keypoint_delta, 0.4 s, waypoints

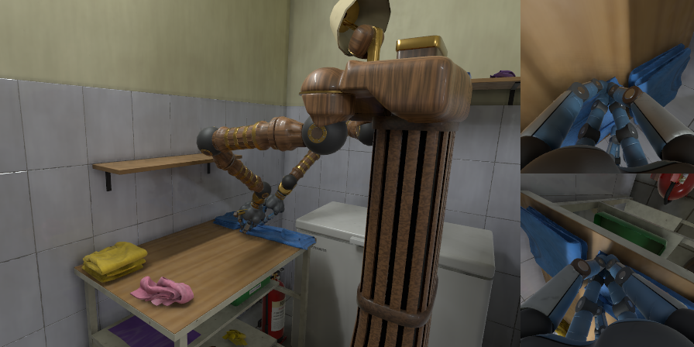R 24 566 1646, -50 85 15, 32 34 -88, 0, tips 0 -11 182, 10 -1 184, -2 5 182, -12 -3 184. L -63 566 1528, -30 85 43, -94 -34 1, 0, tips 0 9 182, 12 2 181, -2 -9 183, -12 2 184. Base. Camera 592, 0 17 98, 100 -3 0

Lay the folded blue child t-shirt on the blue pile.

R501492500498500500498500500t500516491i480501490m502485493r522503489 L501494501498500498498500498t500486492i482498490m502521489r523498488 B500500500
